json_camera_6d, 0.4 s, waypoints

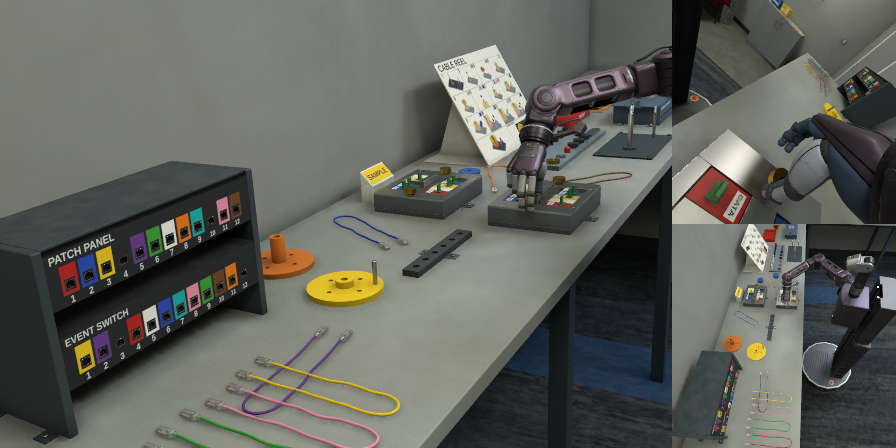R 386 -42 1515, 8 95 31, -54 30 -79, 49, tips 11 6 105, 20 68 106, 6 68 106, -8 34 56, -18 33 50. Base. Camera 529, -8 -95 -32
{"arm": {"position": [0.386, -0.042, 1.515], "rotation": [0.837, 0.107, -0.536, -0.541, 0.298, -0.786], "gripper": 0.049, "thumb": [0.011, 0.006, 0.105], "index": [0.020, 0.068, 0.106], "middle": [0.006, 0.068, 0.106], "ring": [-0.008, 0.034, 0.056], "little": [-0.018, 0.033, 0.050]}, "base": [0.000, 0.000, 0.000]}

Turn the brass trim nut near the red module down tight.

{"arm": {"position": [0.368, -0.036, 1.498], "rotation": [0.838, 0.107, -0.536, -0.541, 0.297, -0.787], "gripper": 0.041, "thumb": [0.012, 0.015, 0.104], "index": [0.020, 0.069, 0.105], "middle": [0.006, 0.069, 0.105], "ring": [-0.008, 0.034, 0.056], "little": [-0.017, 0.033, 0.050]}, "base": [0.000, 0.000, 0.000]}
